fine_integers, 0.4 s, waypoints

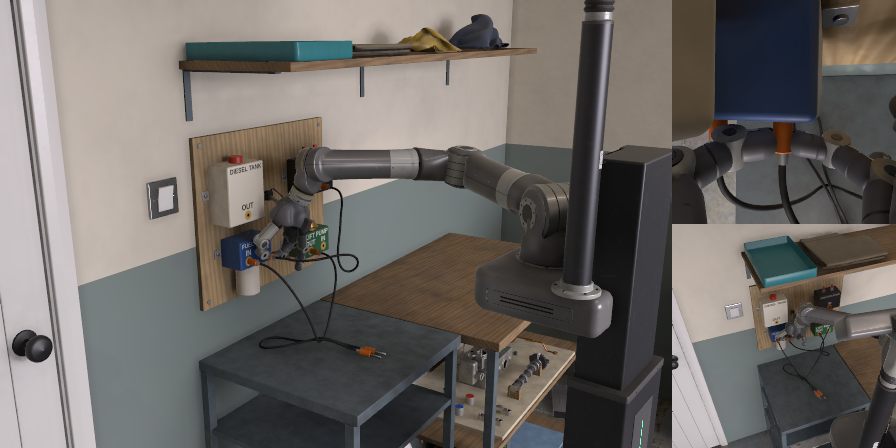R 733 198 1045, 38 26 -89, 6 -96 -26, 8, tips 0 -17 157, 30 98 176, 0 14 159, -30 95 177. Camera -529 1396 1600, 63 -73 -26, -76 -65 -1
73300,19757,104524,-28189,-191,-5669,797,0,-1732,15704,3034,9756,17558,0,1395,15931,-3034,9473,17655

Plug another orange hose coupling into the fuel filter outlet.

73292,19741,104550,-28178,-163,-5678,1431,0,-2158,15653,3034,9737,17569,0,1630,15957,-3034,9541,17594
